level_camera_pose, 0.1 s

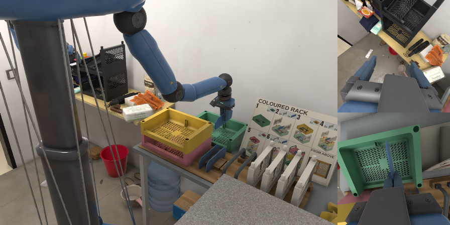R 299 683 1305, 11 99 13, 77 0 -63, 7. L -587 452 1606, 5 77 64, 100 0 -8, 94. Base. Camera 1624, 0 45 89, 100 0 0
R575671576511599513577500437007 L353613652505577564600500492094 B500500500

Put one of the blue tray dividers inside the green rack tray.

R570673586511599513577500437000
